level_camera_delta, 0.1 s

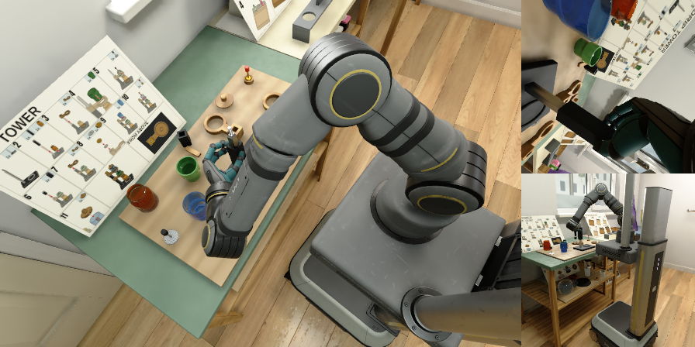R -101 549 321, 48 28 83, -86 -3 51, 21, tips 12 22 104, 18 55 105, 3 56 106. Base. Camera 1486, -7 90 43, 100 8 0

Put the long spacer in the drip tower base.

R500551500500500500485t501519494i499487496m500493498 B500500500
